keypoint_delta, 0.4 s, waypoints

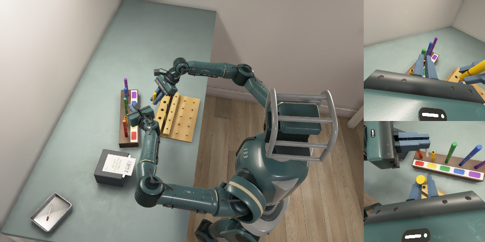R -58 1012 881, -55 77 -34, -52 0 86, 15. L -157 1014 843, -50 29 82, 85 0 52, 6. Base. Camera 1219, 6 80 60, 100 -7 0

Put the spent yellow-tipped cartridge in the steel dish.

R500500500492500512507500487 L488466478484500491494503493 B500501500
